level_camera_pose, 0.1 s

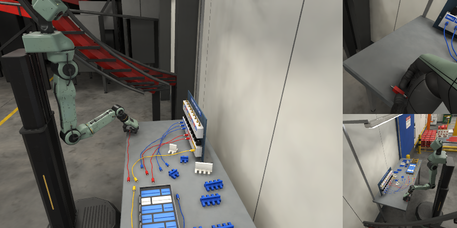R -311 885 1544, -25 94 22, 92 17 34, 4, tips 22 39 129, 24 72 130, 8 53 90, -13 48 80. Base. Camera 885, 0 43 90, 100 -1 0
R422721636475594522592517534004t500500500i500500500m500500500r500500500 B500500500

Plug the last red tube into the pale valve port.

R422721636474594522592517534001t500502500i500496500r500501500
